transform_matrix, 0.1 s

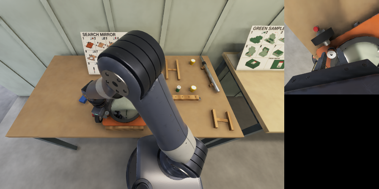R 292 357 85, -1 -1 -100, 97 -24 0, 36. Base. Head 0 57. Camera 10 154 716, 54 0 -84, 0 -100 0
matrix: 0.242 0.970 -0.005 0.292 0.970 -0.242 -0.006 0.357 -0.007 -0.004 -1.000 0.085; gripper: 0.036
base: 0.000 0.000 0.000
head: -0.001 0.996

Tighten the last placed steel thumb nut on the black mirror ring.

matrix: -0.191 0.982 -0.002 0.292 0.982 0.191 -0.008 0.357 -0.007 -0.004 -1.000 0.082
